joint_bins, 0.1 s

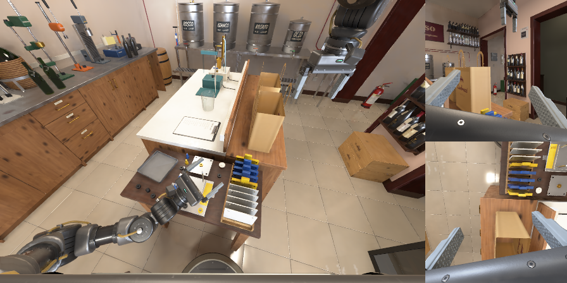R joints 139 23 -139 78 -78 49 130, 567 -333 1390, 0 0 -100, 0 100 0, 110. L joints 22 35 -79 119 30 8 13, 418 10 1153, 54 -78 33, -75 -62 -23, 110. Torso joints 919. Base. Head 0 46. Camera 130 0 1616, 70 0 -72, 0 -100 0

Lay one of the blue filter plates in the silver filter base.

128 128 128 128 128 128 128 255 119 128 128 133 145 118 122 255 128 128 128 128 128 128
